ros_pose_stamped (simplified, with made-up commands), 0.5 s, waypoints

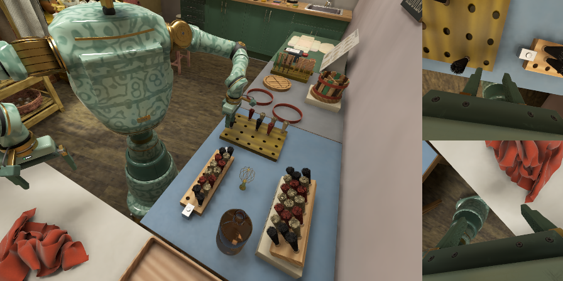R 312 -341 206, 1 0 -100, 0 -100 0, 110. L 334 343 125, 1 1 -100, 44 -90 0, 42. Base. Camera 827 -158 710, -54 44 -72, 57 82 6
right_pose: {position: {x: 0.3122, y: -0.3412, z: 0.2064}, orientation: {x: -1.000, y: 0.000, z: -0.003, w: 0.002}}
right_gripper: {position: 0.1100}
left_pose: {position: {x: 0.3340, y: 0.3434, z: 0.1251}, orientation: {x: -0.974, y: -0.226, z: -0.004, w: 0.002}}
left_gripper: {position: 0.0422}
base: {forward: 0.0000, left: 0.0000, turn_left: 0.000}

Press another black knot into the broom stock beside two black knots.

right_pose: {position: {x: 0.3123, y: -0.3411, z: 0.2067}, orientation: {x: -1.000, y: 0.000, z: 0.001, w: 0.000}}
left_pose: {position: {x: 0.2854, y: 0.4030, z: 0.1196}, orientation: {x: -0.973, y: -0.230, z: -0.002, w: 0.002}}
base: {forward: -0.0001, left: 0.0001, turn_left: 0.001}
